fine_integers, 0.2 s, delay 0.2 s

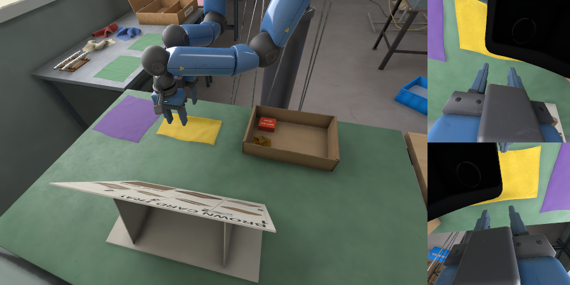R 417 -27 106, 3 3 -100, 58 -81 0, 44. L 510 41 106, -4 -2 -100, -58 81 0, 44. Base. Camera 699 543 578, -35 -54 -76, -77 63 -9
41724,-2711,10557,-29771,-9573,-620,4409,50997,4104,10563,9467,-29492,185,4442,0,0,0

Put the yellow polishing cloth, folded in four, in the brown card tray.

41702,-2434,7734,-29766,-9572,-623,4409,50155,3663,7747,9504,-29608,142,4442,-3,34,0
